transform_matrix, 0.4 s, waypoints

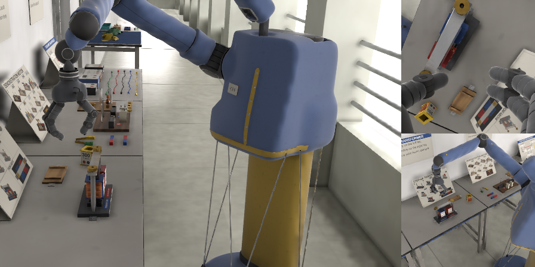R 863 -93 245, 0 0 -100, 99 -14 0, 60, tips 0 -41 167, 15 40 169, -15 41 169. Base. Camera 1590 1279 780, -65 -69 -33, -74 68 4
matrix: 0.136 0.991 -0.002 0.863 0.991 -0.136 0.000 -0.093 -0.001 -0.002 -1.000 0.245; gripper: 0.060; thumb: 0.000 -0.041 0.167; index: 0.015 0.040 0.169; middle: -0.015 0.041 0.169
base: 0.000 0.000 0.000

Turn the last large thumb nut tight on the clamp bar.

done
